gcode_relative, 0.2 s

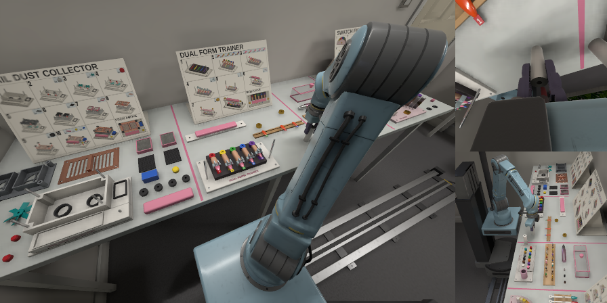R 357 -337 56, 0 0 -100, -26 -97 0, 21. Base. Camera 12 154 502, 61 -26 -75, -38 -92 0

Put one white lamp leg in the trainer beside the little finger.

G91 G1 X0.0 Y0.0 Z5.9 A0.0 B0.0 C0.0 S11.0
